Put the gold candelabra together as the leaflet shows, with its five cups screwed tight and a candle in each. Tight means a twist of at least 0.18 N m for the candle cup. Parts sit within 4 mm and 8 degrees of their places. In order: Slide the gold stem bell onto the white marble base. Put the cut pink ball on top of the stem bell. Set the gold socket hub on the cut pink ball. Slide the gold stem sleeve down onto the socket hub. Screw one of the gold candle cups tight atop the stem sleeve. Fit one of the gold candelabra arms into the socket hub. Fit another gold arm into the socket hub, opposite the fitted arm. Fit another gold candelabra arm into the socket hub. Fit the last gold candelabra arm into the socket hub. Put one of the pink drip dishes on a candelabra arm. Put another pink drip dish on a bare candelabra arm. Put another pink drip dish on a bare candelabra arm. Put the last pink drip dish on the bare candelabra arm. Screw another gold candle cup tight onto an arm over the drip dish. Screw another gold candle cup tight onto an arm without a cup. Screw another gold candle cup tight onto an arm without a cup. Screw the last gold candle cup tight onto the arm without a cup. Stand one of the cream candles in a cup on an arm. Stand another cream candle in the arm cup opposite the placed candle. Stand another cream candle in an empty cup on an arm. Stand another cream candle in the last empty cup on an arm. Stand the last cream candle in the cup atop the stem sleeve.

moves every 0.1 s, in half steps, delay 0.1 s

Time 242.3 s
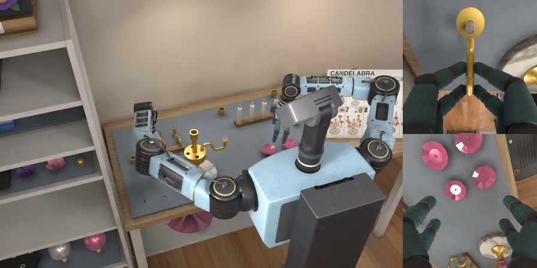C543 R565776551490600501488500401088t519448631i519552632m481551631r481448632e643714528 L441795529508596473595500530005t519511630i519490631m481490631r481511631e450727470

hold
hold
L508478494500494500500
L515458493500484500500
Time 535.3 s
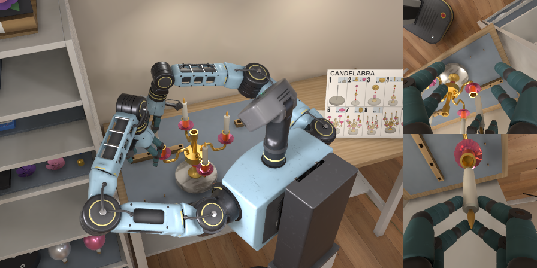C543 R444737518470595500504501400014t519486630i519516631m481506628r481494627e534701532 L445731475503599510403500524065t518540631i519459631m481460631r481540631e429705400

hold
R507498500
Rt500510496i500480491
R506498501
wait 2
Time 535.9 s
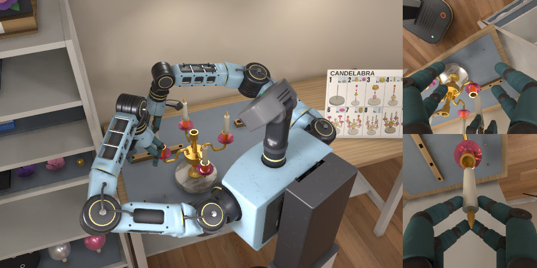C543 R444737518470595500504501400014t519485631i519516631m481506628r481494627e534701532 L445731475503599510403500524065t518540631i519459631m481460631r481540631e429705400

hold
R504500499
R508502501497500500500
R512504503
R514504505497500500500
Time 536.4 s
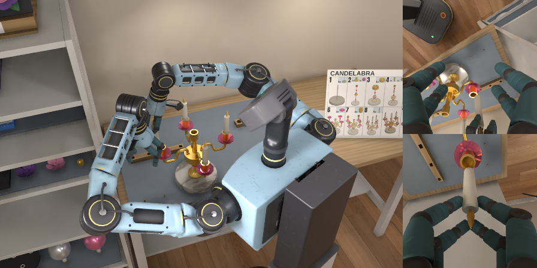C543 R444738518470595499504500400014t519485631i519516631m481506628r481494627e535702533 L445731475503599510403500524065t518540631i519459631m481460631r481540631e429705400

R515504503
R515504503499500498500
R515506503496500498500
R512508503
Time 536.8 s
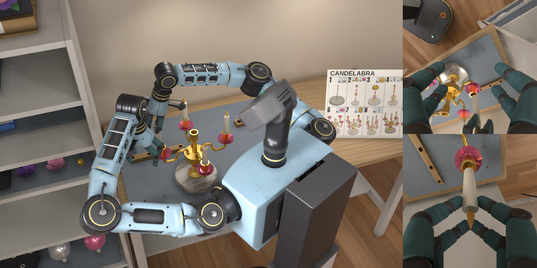C543 R446739519470595498504499400014t519485631i519516631m481506628r481494627e536702535 L445731475503599510403500524065t518540631i519459631m481460631r481540631e429705400

R510510503
R507510502
R506512501
R504512499
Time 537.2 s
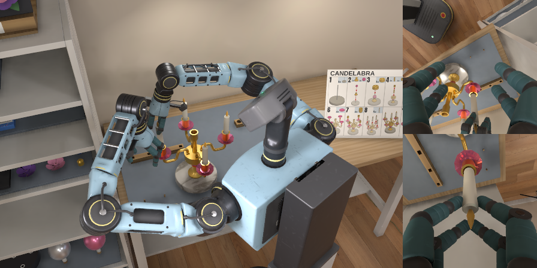C543 R448741520471596497504498400014t519485631i519516631m481506628r481494627e537703536 L445731475503599510403500524065t518540631i519459631m481460631r481540631e429705400

R504512499
R504512499
R504512499
R504512499
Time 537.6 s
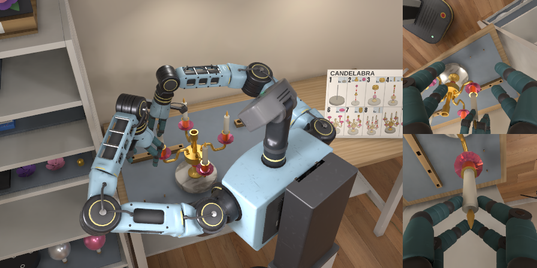C543 R448743520471596497504498400014t519485631i519516631m481506628r481494627e538704537 L445731475503599510403500524065t518540631i519459631m481460631r481540631e429705400

R503512500
R503512500
R503512500
hold
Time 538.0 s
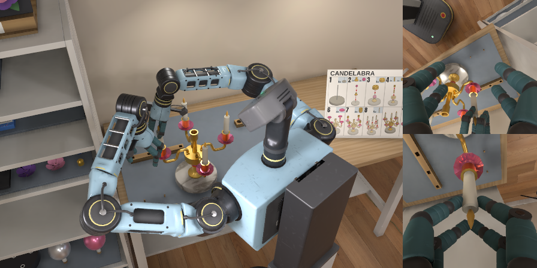C543 R448746520471596497504498400014t519485631i519516631m481506628r481494627e538706538 L445731475503599510403500524065t518540631i519459631m481460631r481540631e429705400

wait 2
Rt500508497i500485494m500494497r500506497
Rt500503499i500495498m500498499r500502499
Rt500499500i500501500m500501500r500499500
R504496499t500497500i500503500m500503500r500497500
R504482499t500495500i500505500m500505500r500495500
R506462501t500492500i500507500m500511502r500489502
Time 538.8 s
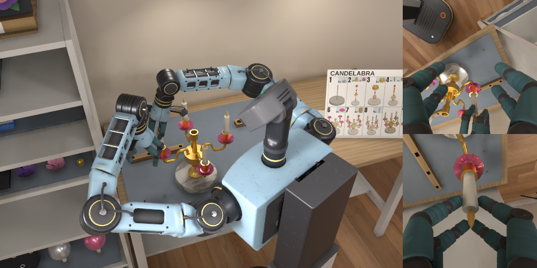C543 R448746520471596497504498400018t519483631i519518631m481508628r481492628e538706538 L445731475503599510403500524065t518540631i519459631m481460631r481540631e429705400

R516448511t500495500i500505500m500512503r500488503e508474494
R531442524500504500500i500502500m500511502r500489502
R563452553500510500500m500507502r500493502
R589466578500518500500m500504501r500496501
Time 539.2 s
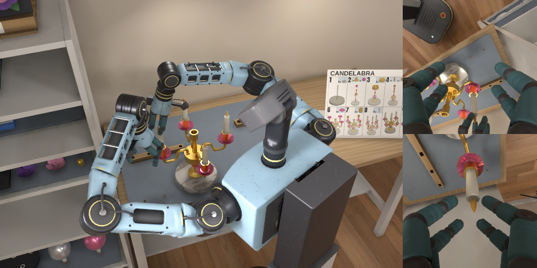C543 R450739521471596497504498400030t519477631i519523631m481519630r481481630e540702538 L445731475503599510403501524065t518540631i519459631m481460631r481540631e429705400

R611482599501528502500e605496566
R620492608500538500500e613498560
R622498608500544500500m500501500r500499500e618502549
R623500605500546500500e615508538
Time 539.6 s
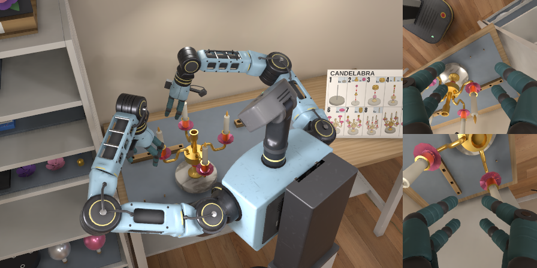C543 R467734537470595502489498401030t519477631i519523631m481522631r481478631e557701548 L445731475503599510403501524065t518540631i519459631m481460631r481540631e429705400

R623500605502546499500e612512528
R622500608502548499500e607514519
R622500608500548497500e601516511
R622502608502548499500e596520505
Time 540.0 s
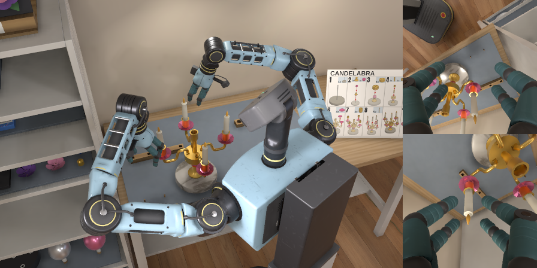C543 R488734556471595511461498408030t519477631i519523631m481523631r481477631e578702554 L445731475503599510403501524065t518540631i519459631m481460631r481540631e429705400

R622508608502548499500e588524501
R621518606502548499500e585528496
R617532604502548499500e578532493
R615548601502548499500e573534490
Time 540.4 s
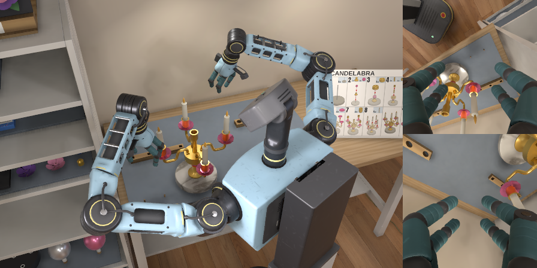C543 R509735576475595519436498423030t519477631i519523631m481523631r481477631e595707554 L445731475503599510403501524065t518540631i519459631m481460631r481540631e429705400

R611564599502548499500
R608574596502548499500
R605584591502548499500
R601590589503548498500
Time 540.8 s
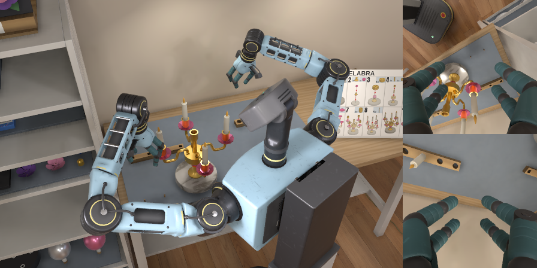C543 R529745594481595525417498444030t519477631i519523631m481523631r481477631e608713552 L445731475503599510403500524065t518540631i519459631m481460631r481540631e429705400

R598596586503548498500
R594598584503548498500
R589598578502546499500
R580594569502542499500
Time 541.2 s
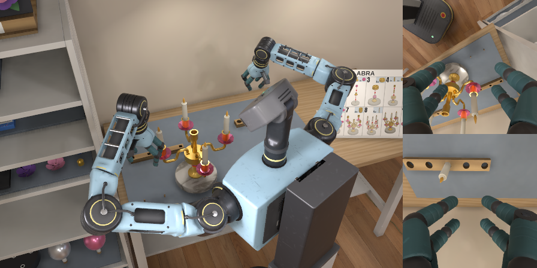C543 R547762610490595530404499471030t519477631i519523631m481523631r481477631e615720550 L445731475503599510403500524065t518540631i519459631m481460631r481540631e429705400

R564578554502534499500
R546556538502524499500e496502501
R526530521502514499500e494500505
Re496496501
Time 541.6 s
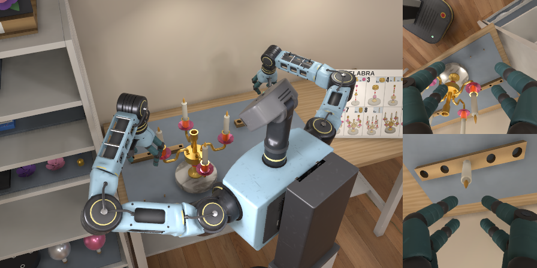C543 R559776621497595531400499492030t519477631i519523631m481523631r481477631e615723550 L445731475503599510403500524065t518540631i519459631m481460631r481540631e429705400

hold
hold
R502498499
R502502499
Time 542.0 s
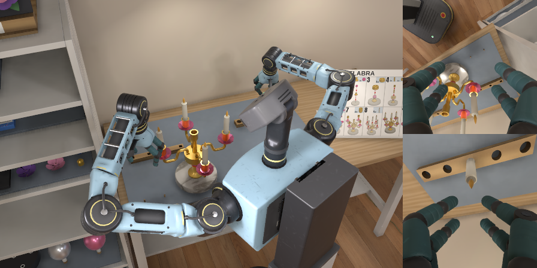C543 R560778622498595532400500495030t519477631i519523631m481523631r481477631e615723550 L445731475503599510403500524065t518540631i519459631m481460631r481540631e429705400

R500518497
R498536494502502499500
R498558494
R499570496
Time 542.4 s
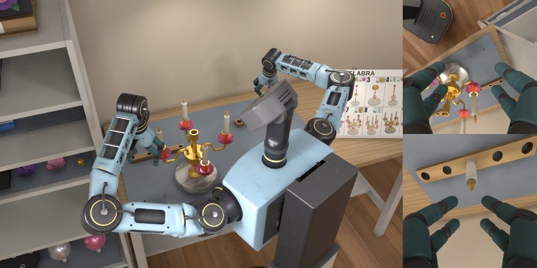C543 R560781622499595532400500495030t519477631i519523631m481523631r481477631e615723550 L445731475503599510403500524065t518540631i519459631m481460631r481540631e429705400

R499566498
R499552498
R500530497
hold
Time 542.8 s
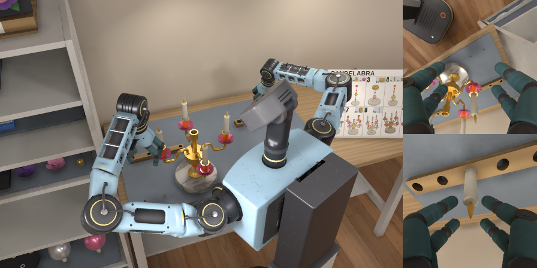C543 R560792622499595533400501496030t519477631i519523631m481523631r481477631e614726551 L445731475503599510403500524065t518540631i519459631m481460631r481540631e429705400

hold
hold
hold
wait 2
R498498497
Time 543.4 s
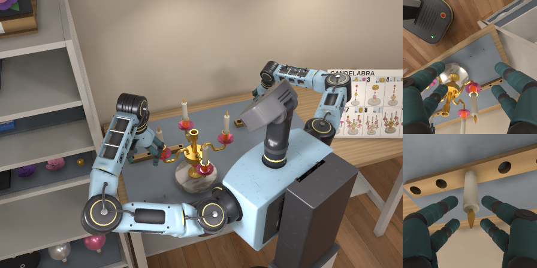C543 R560794622499595533400500496030t519477631i519523631m481523631r481477631e614726551 L445731475503599510403500524065t518540631i519459631m481460631r481540631e429705400

hold
hold
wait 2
Rt500511500i500488500m500488500r500511500
hold
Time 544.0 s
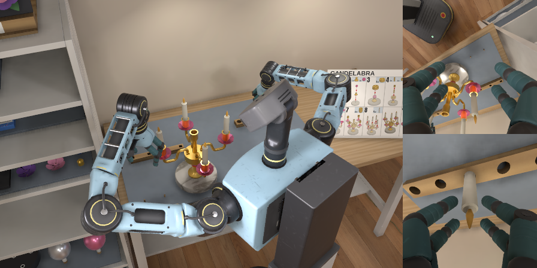C543 R559794622499595533400501496030t519477631i519523631m481523631r481477631e614726551 L445731475503599510403500524065t518540631i519459631m481460631r481540631e429705400

Rt500506500i500494500m500494500r500506500
Rt500502499i500494498m500495498r500505498
Rt500506496i500487494m500491495r500509495
Rt500510495i500482492m500486493r500514493
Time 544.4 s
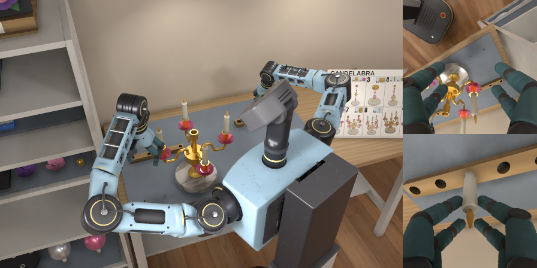C543 R559794622499595533400500496017t519484631i519517632m481514631r481486631e614726551 L445731475503599510403500524065t518540631i519459631m481460631r481540631e429705400

R500486497i500484493
R500468497t500512496i500483493m500492496r500508497
R498442494m500493497
R490418487501498502500t500511496
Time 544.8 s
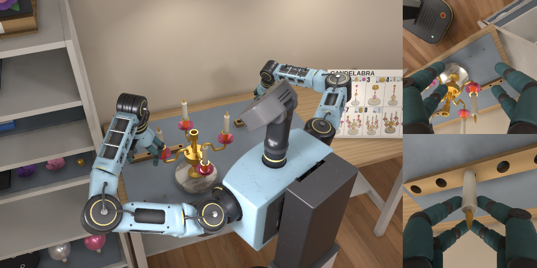C543 R560792622499595533400501496015t519484630i519515631m481506627r481494627e614726551 L445731475503599510403500524065t518540631i519459631m481460631r481540631e429705400

R478396474500494500500
R464376459500486500500
R453364448500480500500
R446360438500472500500e491464502
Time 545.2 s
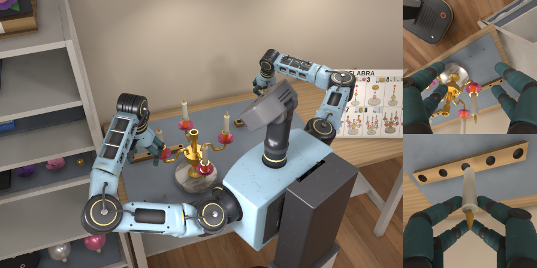C543 R556775618497594533400500492014t519485630i519515631m481506627r481494627e616723550 L445731475503599510403500524065t518540631i519459631m481460631r481540631e429705400

R442362434500468500500
R440364430499466498500
R435370424499466498500
R427378417499466498500
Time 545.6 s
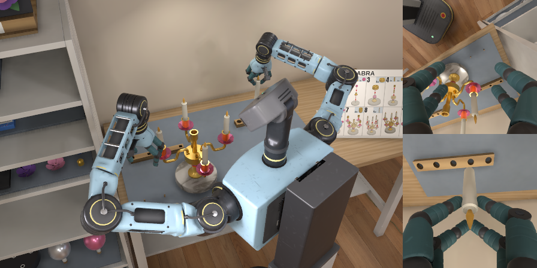C543 R546751607491594532403500474014t519485630i519515631m481506627r481494627e614717550 L445731475503599510403500524065t518540631i519459631m481460631r481540631e429705400

R418390409500466500500
R411406402500466500500e446450508
R403428393498466501500e442450506
R397450385498464501500
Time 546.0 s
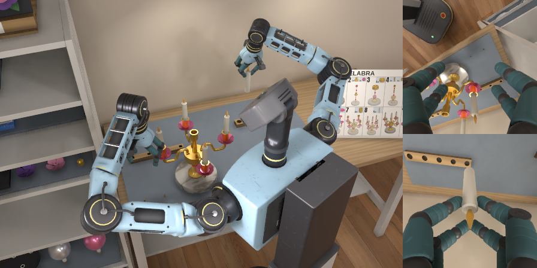C543 R532731592486594530411501455014t519485630i519515631m481506627r481494627e606709552 L445731475503599510403500524065t518540631i519459631m481460631r481540631e429705400

R392472381498464501500
R391486380500464500500
R391496380498466501500e420468501
R390500378498466501500e412470497
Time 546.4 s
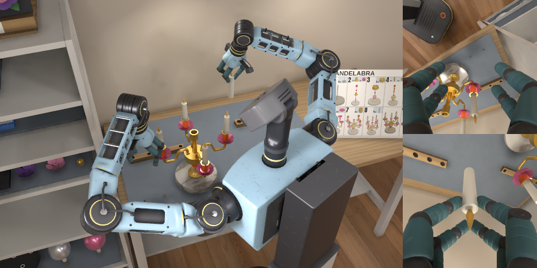C543 R513724572480594526422501437014t519485630i519515631m481506627r481494627e594702553 L445731475503599510403500524065t518540631i519459631m481460631r481540631e429705400

R390502378498466501500e406472491
R388500376498464501500e398474485
R392502381498466501500e396478479
R398506386498466501500e399482473
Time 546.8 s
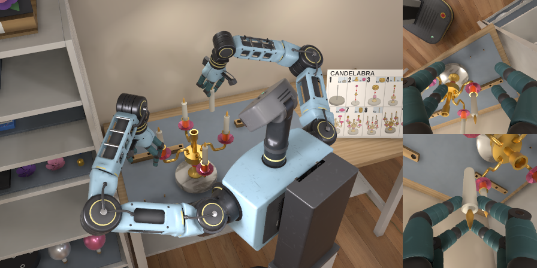C543 R493724551475594522437501423014t519485630i519515631m481506627r481494627e578697552 L445731475503599510403500524065t518540631i519459631m481460631r481540631e429705400

R415514404498472501500
R438522429498478501500
R463522458498486501500
R484514479
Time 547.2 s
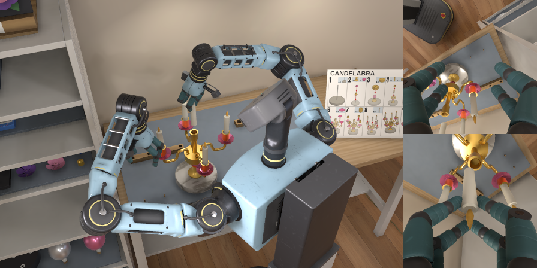C543 R477726533472595517451501413014t519485630i519515631m481506627r481494627e563694547 L445731475503599510403500524065t518540631i519459631m481460631r481540631e429705400

hold
R503500498500498503500
hold
hold
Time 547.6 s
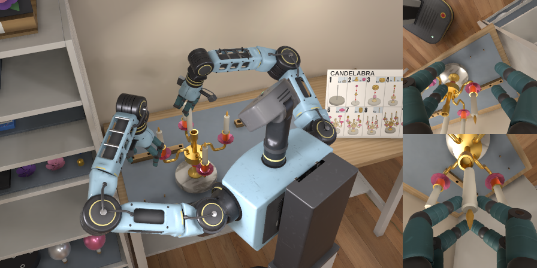C543 R475728531471595515454500411014t519485630i519515631m481506627r481494627e560695547 L445731475503599510403500524065t518540631i519459631m481460631r481540631e429705400

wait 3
R503500500
hold
hold
R506500501
R511502502
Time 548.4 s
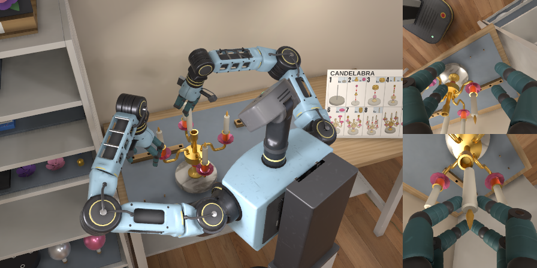C543 R475728531471594515455500411014t519485630i519515631m481506627r481494627e561695547 L445731475503599510403500524065t518540631i519459631m481460631r481540631e429705400

R514504502
R516504501497500500500
R516506501
R514506502
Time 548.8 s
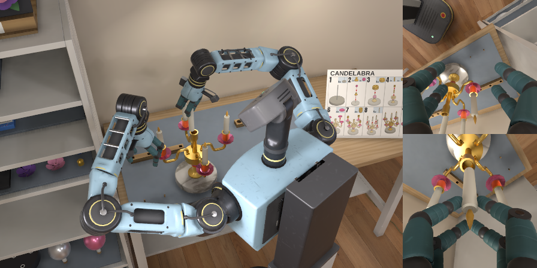C543 R477729531471595514455500411014t519485630i519515631m481506627r481494627e562696548 L445731475503599510403500524065t518540631i519459631m481460631r481540631e429705400

R513508500
R510508500
R507510500
R506512501
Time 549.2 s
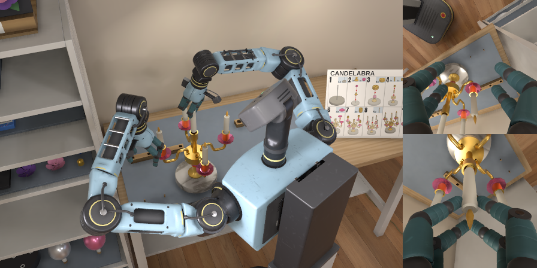C543 R478731531471595514455499411014t519485630i519515631m481506627r481494627e564697549 L445731475503599510403500524065t518540631i519459631m481460631r481540631e429705400

R504512499
R504512499
R504512499
R503512500
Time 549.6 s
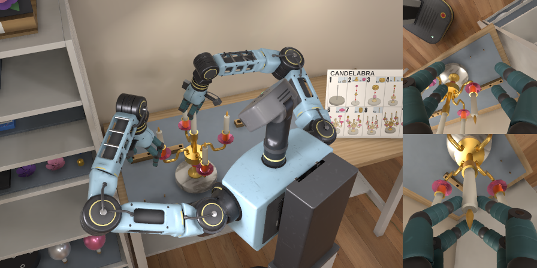C543 R479733531471595514455499411014t519485630i519515631m481506627r481494627e564698550 L445731475503599510403500524065t518540631i519459631m481460631r481540631e429705400

R503512500
R503512500
R502514499t500510497i500482492r500507497
R502514499
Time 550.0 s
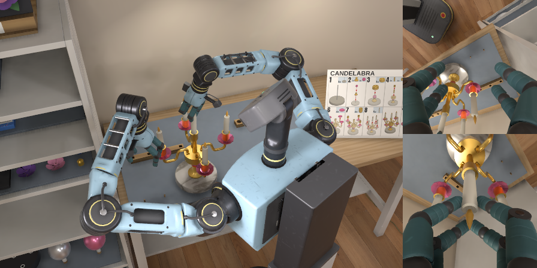C543 R479735531471595514455499411014t519485630i519515631m481506627r481494627e565699550 L445731475503599510403500524065t518540631i519459631m481460631r481540631e429705400

R504510499
R504504499
hold
hold
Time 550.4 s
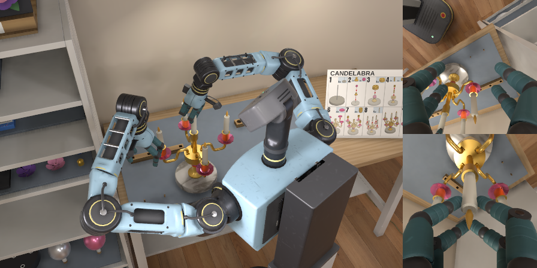C543 R479737531471595514455499411014t519484630i519515631m481506627r481494627e565700551 L445731475503599510403500524065t518540631i519459631m481460631r481540631e429705400

hold
Rt500505498i500491496m500496498r500504498
R503500500500502500500t500499500i500501500m500499500r500499500
Rt500498500i500502500m500502500r500498500
R503498500500500500500t500496500i500504500m500504500r500496500
R502482499t500493500i500506500m500510501r500491501e501488494
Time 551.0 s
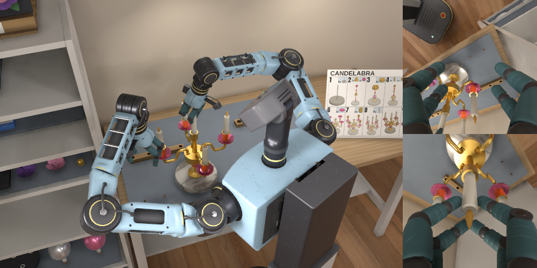C543 R479737531471595514454499411019t519482631i519517631m481507628r481492628e565700551 L445731475503599510403500524065t518540631i519459631m481460631r481540631e429705400

R502462499i500506500m500512502r500488502
R502438499t500497500i500504500m500511503r500489503
R504422499m500508502r500492502
R508420504501500502500m500505502r500495502
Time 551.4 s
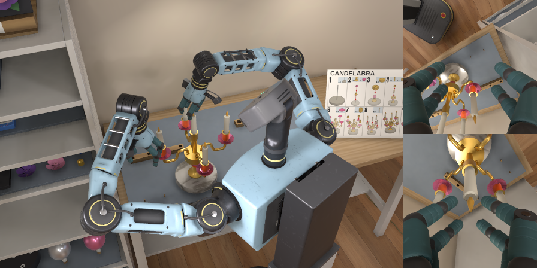C543 R478730531471595514454499411030t519477631i519523631m481519630r481481630e564697549 L445731475503599510403500524065t518540631i519459631m481460631r481540631e429705400

R514428515501500504500m500503501
R531448541502502506500e532488503
R550464570503502508500r500499500e556502515
R571480600505502506500m500501500e579518525
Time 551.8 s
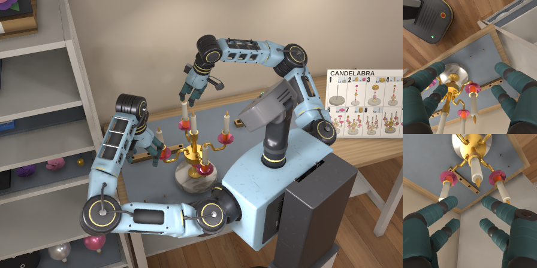C543 R481718536469594515454499411030t519477631i519523631m481522631r481478631e566693548 L445731475503599510403501524065t518540631i519459631m481460631r481540631e429705400

R582490618506500508500e591530527
R588496626506502508500e594536524
R590500628506502508500e591538517
R588500626506502508500e583538510
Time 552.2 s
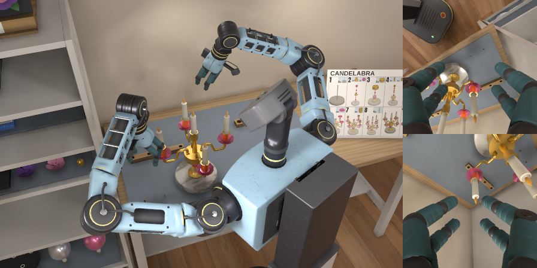C543 R495716557464592517454499411030t519477631i519523631m481523631r481477631e582698552 L445731475503599510403500524065t518540631i519459631m481460631r481540631e429705400

R588500626506502508500e574536504
R584500620506502508500e561530501
R576502610505502506500
R561502587505502504500
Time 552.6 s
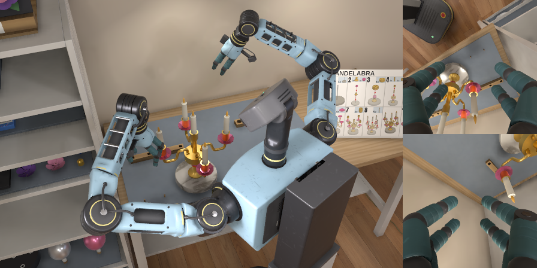C543 R510716579459589520453499412030t519477631i519523631m481523631r481477631e596704553 L445731475503599510403500524065t518540631i519459631m481460631r481540631e429705400

R544500562504502502500
R525498533
hold
hold
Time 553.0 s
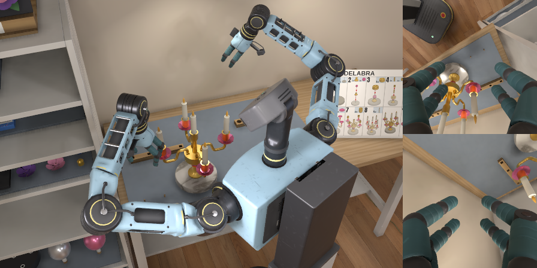C543 R518716590458588522453499412030t519477631i519523631m481523631r481477631e601707553 L445731475503599510403500524065t518540631i519459631m481460631r481540631e429705400

hold
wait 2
R499500496
hold
R499498496
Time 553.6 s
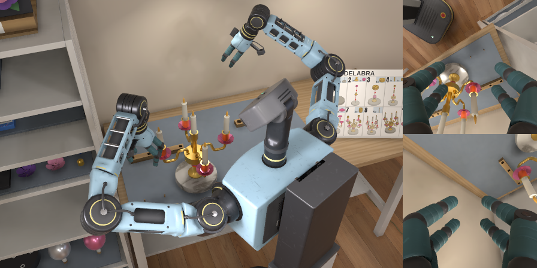C543 R518716590458588522452500412030t519477631i519523631m481523631r481477631e601707553 L445731475503599510403500524065t518540631i519459631m481460631r481540631e429705400

hold
hold
hold
hold
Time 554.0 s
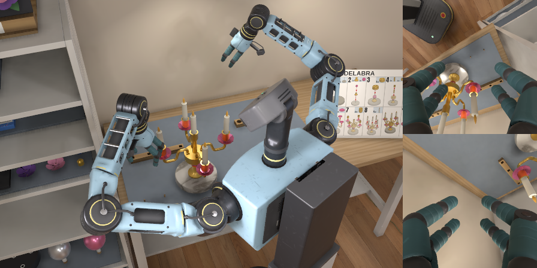C543 R518716590458588522452500412030t519477631i519523631m481523631r481477631e601707553 L445731475503599510403500524065t518540631i519459631m481460631r481540631e429705400

hold
hold
hold
hold
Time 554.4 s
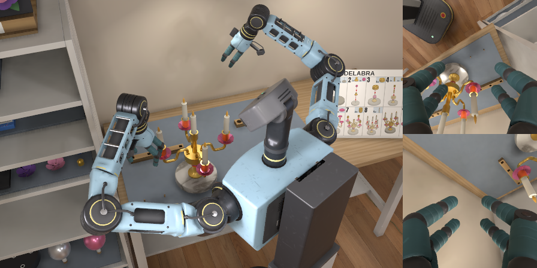C543 R518716590458588522452500412030t519477631i519523631m481523631r481477631e601707553 L445731475503599510403500524065t518540631i519459631m481460631r481540631e429705400

done
